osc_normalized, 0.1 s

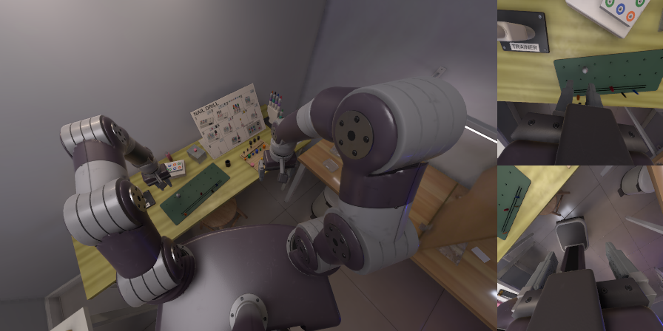R 316 -150 1115, 0 0 -100, 0 -100 0, 94. L 433 319 928, 0 0 -100, 39 -92 0, 27. Base. Camera 11 -9 1676, 54 -8 -84, -14 -99 0

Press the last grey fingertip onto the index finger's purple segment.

[0.000, 0.000, 0.000, 0.000, 0.000, 0.000, -1.00, 0.002, -0.015, -0.088, -0.002, 0.000, 0.032, 0.43, 0.000, 0.000, 0.000]
